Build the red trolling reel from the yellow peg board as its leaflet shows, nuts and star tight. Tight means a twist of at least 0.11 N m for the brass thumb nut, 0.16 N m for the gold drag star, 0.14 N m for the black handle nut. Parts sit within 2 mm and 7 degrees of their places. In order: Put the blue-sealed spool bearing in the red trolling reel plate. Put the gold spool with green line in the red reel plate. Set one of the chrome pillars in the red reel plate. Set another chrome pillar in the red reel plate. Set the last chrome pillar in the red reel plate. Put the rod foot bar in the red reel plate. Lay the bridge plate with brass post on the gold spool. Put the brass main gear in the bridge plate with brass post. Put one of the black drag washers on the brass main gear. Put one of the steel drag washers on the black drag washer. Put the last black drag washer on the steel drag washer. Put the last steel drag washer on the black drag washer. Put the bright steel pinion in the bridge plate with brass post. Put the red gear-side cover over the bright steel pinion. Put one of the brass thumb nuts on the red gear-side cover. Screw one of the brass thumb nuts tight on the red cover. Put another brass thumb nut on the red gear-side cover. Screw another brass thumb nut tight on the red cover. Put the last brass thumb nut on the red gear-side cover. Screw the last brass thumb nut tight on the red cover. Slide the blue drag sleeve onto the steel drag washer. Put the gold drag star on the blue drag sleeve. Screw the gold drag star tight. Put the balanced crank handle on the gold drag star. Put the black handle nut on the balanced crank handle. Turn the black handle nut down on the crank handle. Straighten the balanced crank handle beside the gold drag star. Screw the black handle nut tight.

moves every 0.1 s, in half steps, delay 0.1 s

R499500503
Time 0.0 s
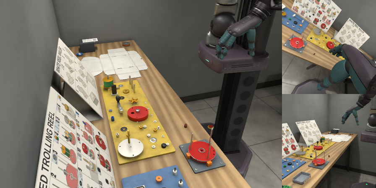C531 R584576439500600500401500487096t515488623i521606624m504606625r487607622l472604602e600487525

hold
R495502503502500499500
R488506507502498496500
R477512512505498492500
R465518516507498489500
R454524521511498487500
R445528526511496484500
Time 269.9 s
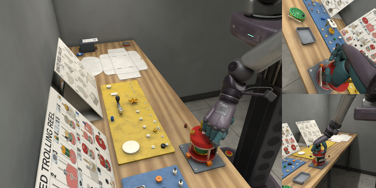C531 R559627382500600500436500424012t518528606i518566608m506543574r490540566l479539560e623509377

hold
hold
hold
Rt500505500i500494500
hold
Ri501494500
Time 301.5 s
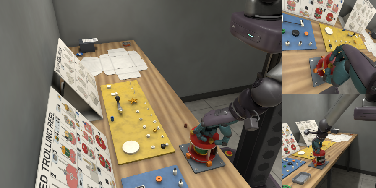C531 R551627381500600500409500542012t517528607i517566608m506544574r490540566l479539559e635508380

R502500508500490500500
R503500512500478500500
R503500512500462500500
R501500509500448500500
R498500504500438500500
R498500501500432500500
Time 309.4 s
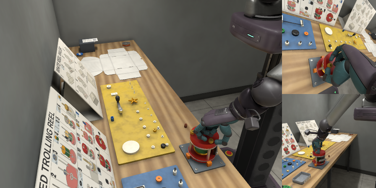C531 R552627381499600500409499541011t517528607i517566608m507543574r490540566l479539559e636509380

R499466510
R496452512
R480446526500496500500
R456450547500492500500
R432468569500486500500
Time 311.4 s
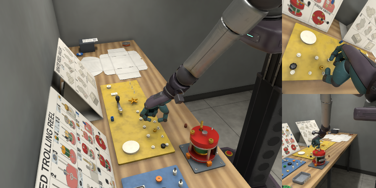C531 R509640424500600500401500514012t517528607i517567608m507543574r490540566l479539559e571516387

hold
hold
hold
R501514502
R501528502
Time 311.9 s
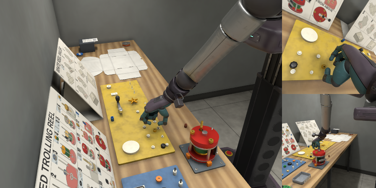C531 R509643424500600500401500514012t517528607i517567608m507543574r490540566l479539559e571519387

R501538502
R501536502
R501530502
R501522502
R501512502
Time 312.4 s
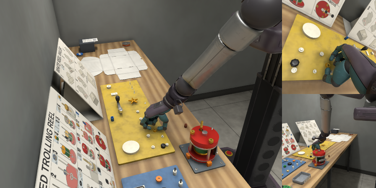C531 R509650424500600500401500514012t517528607i517567608m507543574r490540566l479539559e570525387

hold
hold
hold
Rt500505500i500495500
hold
Ri501495500
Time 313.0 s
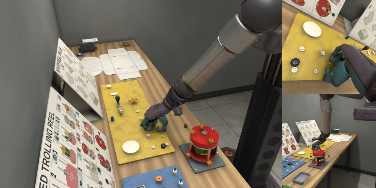C531 R509651424500600500401500514009t517530607i518564608m507543574r490540566l479539559e570527387

Ri501495500
Ri500495500
Rt500502500i500495500
Rt500500499i500499499m500500499r500500499
Rt501502498i501498498m500500497r500500497l500500498
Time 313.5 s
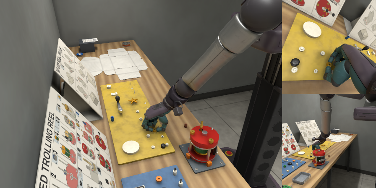C531 R509651424500600500401500514004t517532607i518559609m507543574r490540566l479539559e570527387

hold
Rt501504498i501496498m500500497r500500497l500500497
Rm500500497r500500497
Rt500503499m500500497r500500497l501501498
Rm500500497r500500497l501501498
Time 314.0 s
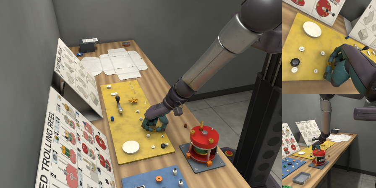C531 R509651424500600500401500514003t518533606i519559608m507543570r490540562l479540556e570527387

Ri500495498m500500497r500500497l500501498
hold
R501496502m500501498r499501498l500501498
R501488502
R501476502e509486495
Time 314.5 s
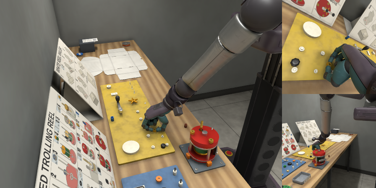C531 R509651424500600500401500514003t518533606i518559608m507544566r490541558l479541553e570527387

R503460501m500500499r500502499e508468493
R511442498500502500500e517444490
R522420489498506501500e524420490
R542408480500510500500
R563408469500516500500
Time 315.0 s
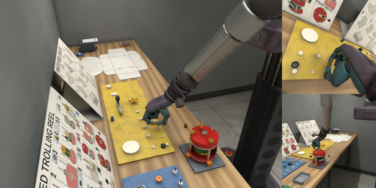C531 R511640423500600500401500516003t518533606i518559608m507544565r490542557l479542552e573519385

R582414458500520500500
R597428451500524500500
R605438449500526500500
R608444447500528500500
R608444447500528500500
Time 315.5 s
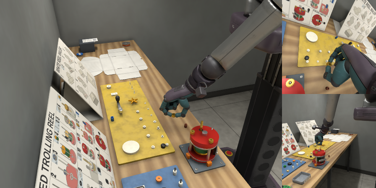C531 R528624413500600500405500530003t518533606i518558608m507544565r490542557l479542552e595502380

R609446444500528500500
R607452445500528500500
R607464445500526500500
R592494454500524500500
R568530466502518499500
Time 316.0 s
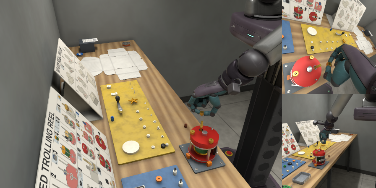C531 R550615402499600500413499549003t518533606i518558608m507544565r490542557l479542552e630496382

R542554480
R520556490
R508544498499502498500
hold
R499510503t499502499
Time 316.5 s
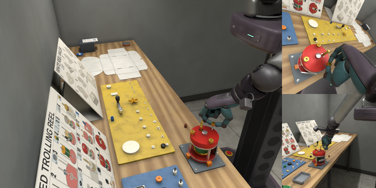C531 R558624398499600500416499554003t518533606i518558608m507544565r490542557l479542552e641505382

hold
hold
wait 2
R498500501
R498502501
R498504501
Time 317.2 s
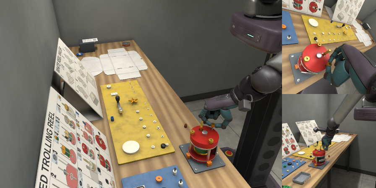C531 R558625398500600500416500555003t517533606i518559608m507544565r490542557l479542552e640506382

hold
R499504503
R499504503
R499506503
hold
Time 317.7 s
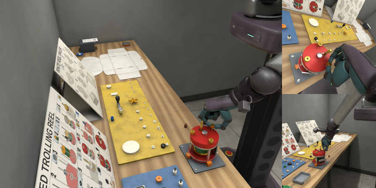C531 R557625398500600500416500554003t517533606i518559608m507544565r490542557l479542552e640507382

R499504503
R501504502
R501506502
hold
hold
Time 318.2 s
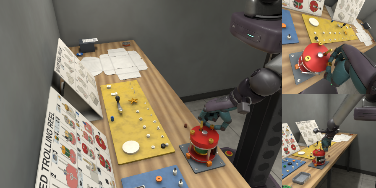C531 R557627398500600500416500554003t517533606i518559608m507544565r490542557l479542552e640508381

hold
Ri501496498
Rt500501500i500499500
Rt500499500i500501500
Rt500496501i499503500
Rt500494501i499505500
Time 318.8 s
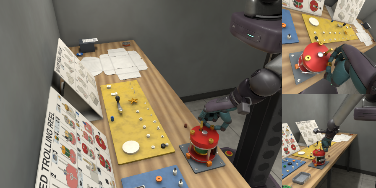C531 R558627398500600500416500554004t517533607i518559608m507544565r490542557l479542552e640508381

Rt500494500i499506499m500499504r500500503l500499502
Rt501498499m500500506r500500504l501497503
Rt501501499i500502500m500500506r500499503l501498504
R500500504m499500505r500497504
R508500514t500501500r500498505l500500502
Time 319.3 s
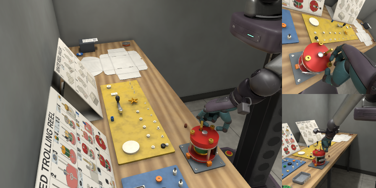C531 R557627398500600500416500554013t517527606i517566608m507544570r490542561l479539555e640508381

R513502525m500500502l500500502
R510502536
R500502539m500500501l500500502
R486502539r500500501
R478500529
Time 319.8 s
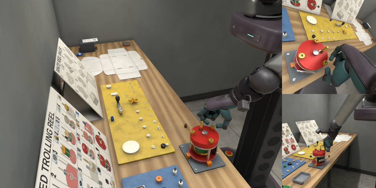C531 R559627402500600500416500554012t518528606i518566608m506543574r490540565l479539558e639508381

R481500519
R489500509
hold
R499500503
hold
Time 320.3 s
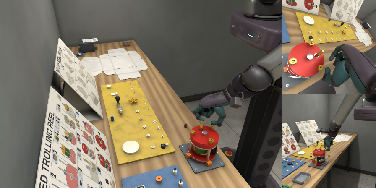C531 R556628406500600500416500554011t518528606i518566608m506543574r490540566l479539559e634507380

hold
Rt500505500i500495500
hold
Ri501494500
Ri501494500
Rt500501500i501494500
Rt500501500i501494500
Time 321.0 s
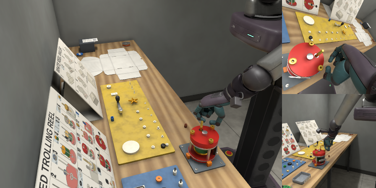C531 R556628406500600500416500554003t518533606i518560608m506543574r490540566l479539559e634507380

Rt500503500i501494499
Rt500503500i500495499
Rt500503500
Rt500503500
R496498493t500503500i500499500
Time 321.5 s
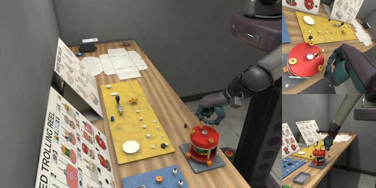C531 R556628406500600500416500554000t518537607i519552608m506543574r490540566l479539559e634507380

R485498479t500504500
R489498467t500505500
R506500466t500502499i500498499r500500499
R525500468t501502498i501496498m500500498r500501498l500500498
R537500468t503502498m500500497r500500497
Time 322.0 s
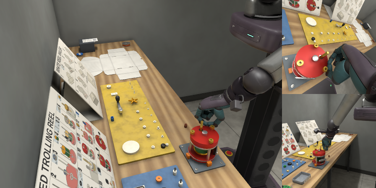C531 R555627402500600500416500555000t515541606i519552608m506543574r490540566l479539559e635508380

R541498466t503504497i501493496m500500497r500500497l501500497e547502516
R541498464t504505497i501493496m500500497r500500497l501501497e548502518
R540498474i502491495m500500497r500500497e540494516
R537500492i502492495m500500497r500500497l500501498e526488512
R505500525m500500497r500500497l500500498e489484497
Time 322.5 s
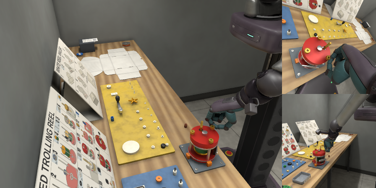C531 R563627398500600500417500555000t517542605i519552609m506543569r490540561l479540555e644509383

R457500553m500500497l500501498e434488479
R427498553m500500497r500501497l500501498e408494471
R429498522m500500497l500501498e421502477
R461498489m500501498e469502491
R500498472t500501500i499497499m500501498r499501499l500501499e511506503
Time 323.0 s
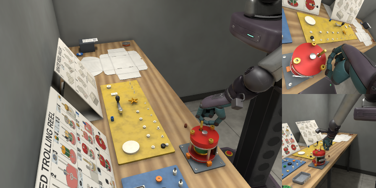C531 R555627404500600500416500555000t517542605i521551608m506544564r490541557l478541552e634506380

R526500470t501500500i499498499m500501501r499501500l500500501e538506510
R538500466t503502498i500496497m500500503r500501502l501499502e548506513
R542500465t503504497i501494495m500500502r500501501l501499501e551506516
R541500464i501494496m500500499r500501499e551502516
R542500473i502492496l500501499
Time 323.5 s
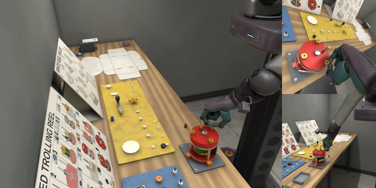C531 R560627400500600501417500555000t516543604i519554609m506544565r490542558l479541553e639507381

R537500492l500501499
R504500523m500501499
R456500540t501504498l500500499
R427498541t501505498i497494496r500500499
R429498517i497496497
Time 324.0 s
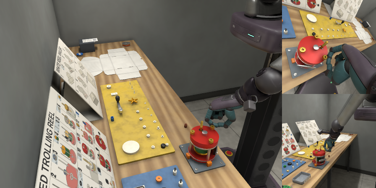C531 R561628402500600500416500555000t517541605i523550607m506545563r490543557l478542551e642507382

R462498490
R498498473t502503499i501497498m500500498r500501499l500501499
R525500471t502500500i501499499m500499500r500500501l500500501
R539500467m500499503r500499502l501499502
R542500465t504501498i501496497m500499504r500499503l501498503
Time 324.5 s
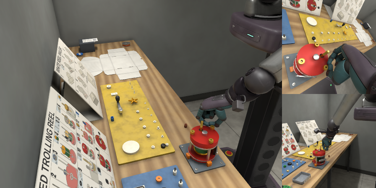C531 R556627401500600500416500555000t514542605i520552608m506545563r490543556l478542551e635507380

R544500464t504503498i501494496m500500502r500500501l501499501
R542500473i501491495m500500499r500501499l500500499
R540502490t501503499i500489494
R507500515m500501498r499501498l500501499
R457500545l500501499
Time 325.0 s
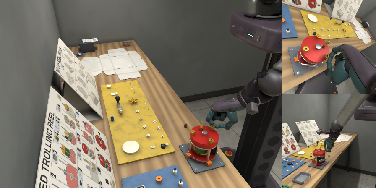C531 R565627398500600500417500555000t518543604i521553609m506544564r490543557l478541552e644507383

R429500552t501504499
R430498523t501505498i501493496m500500499
R462498490
R500498472t501502499i501496497m500500499r500501499l500500499
R526500470t501500500i501498498m500500501r500500501l501500501
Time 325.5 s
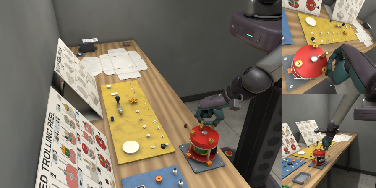C531 R554627403500600500416500555000t516542605i519551608m506545563r489543556l478542551e633507380

R538500466i501497498m500499503r500499502l501499502
R541500464t503502499i501495497
R543500463t503503498i501494496m500500501
R542500473i501492495m500500499r500500499l500501499
R540502490m500501498
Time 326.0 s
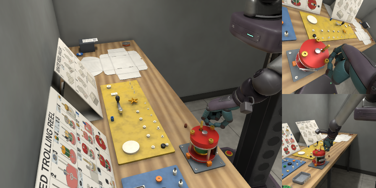C531 R561627399500600501417500555000t517544604i520555609m506545565r490542558l478541552e641507382

R527500507r500501498
R516500511t501504499i500491495
hold
hold
hold
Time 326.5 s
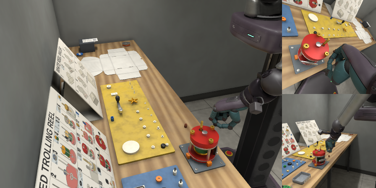C531 R566627399500600500416500554000t517542605i519551608m506545563r490543556l478542551e646507384

Rt502504498i502494496
R495500508t501500500i501498499m500500499l500500499
R462500530m500499501r500499501l501499501
R427500549i498499499m500499503r500499502l501499502
R419500532m500499504r500499503l501499503
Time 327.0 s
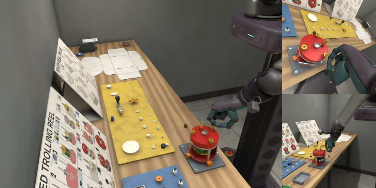C531 R563627401500600500416500554000t517541605i520551608m506545563r490543557l478541551e644507383

R440498501
R481498476t501500500m500500502r500499502
R513498471i501498498l500500501
R533500469t502501500i501497498m500500501
R541500466t502502499i501495497
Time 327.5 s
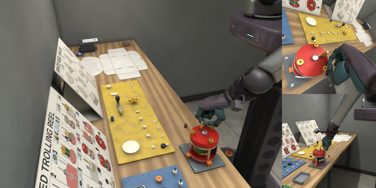C531 R556627402500600500416500555000t515542604i520552608m506544567r490541560l478541554e634507380

R543500463t503503499i501494496m500500498r500501498l501500498
R543500467i501493496m500500497r500501497l501501498
R541500483i501490495l500501498
R527500507i501492495m500501498r500501498l500501498
R481500539t501503498i501492495m500501498r500501498
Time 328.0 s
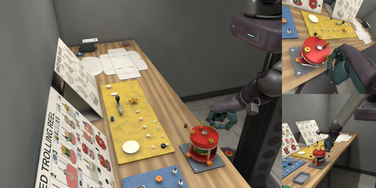C531 R564627398500600500416500555000t517542605i519552608m506544565r490542557l478541552e644507383

R438500560t501504498
R424500541t501505498
R442500504
R481498476t501503499i500496497m500500498r500501499l500500499
R515498470t501500500i500498499m500500501r500500501l500500501
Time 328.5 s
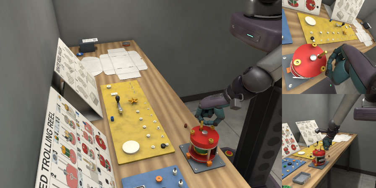C531 R554628403500600500416500554000t517541605i520551608m506545563r490543556l478542551e633507380

R534498468t502501500m500499503r500499502l501499502
R542500465t503502499i501495497
R543502463t504503498i502494496m500500501
R542502468i502492495m500501499r500500499l500501499
R540502481i502491495m500501498
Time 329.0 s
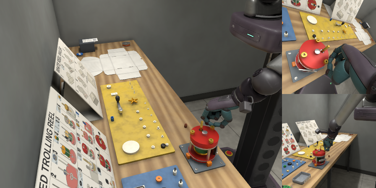C531 R561627400500600501417500555000t517543604i520554609m506544565r490542558l479541552e640507382

R525500503t501503499r499501498
R482500529m500500499
R440500548i498492496
R426500535
R442500504t501505498
